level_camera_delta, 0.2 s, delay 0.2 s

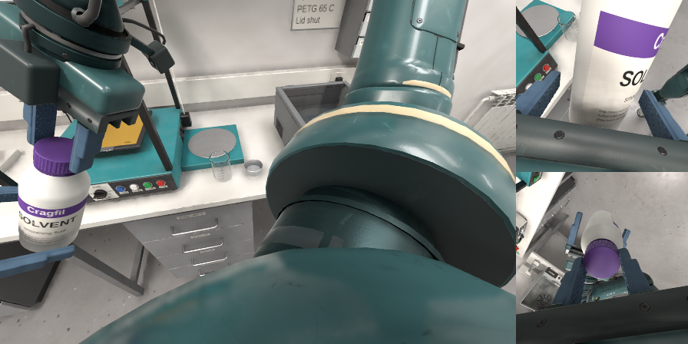R -228 145 178, -57 80 -16, 79 49 -36, 42. L -314 273 156, 54 63 56, 55 23 -80, 100. Camera 1415, 0 72 69, 100 0 0

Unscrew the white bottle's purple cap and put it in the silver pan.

R500500500500500500490 L506507507500500500500
